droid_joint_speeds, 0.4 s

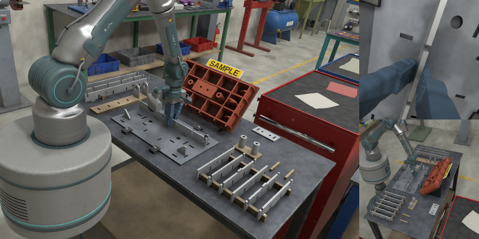R joints 17 40 117 0 23 -92, 490 -142 27, 0 0 -100, -97 26 0, 6. Torso joints 255. Base. Camera -545 -656 692, 80 36 -49, 47 -88 12

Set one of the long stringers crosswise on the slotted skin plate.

[0.00, 0.05, 0.00, 0.00, -0.04, 0.00, 1.00, 0.000, 0.000, 0.000, 0.000]
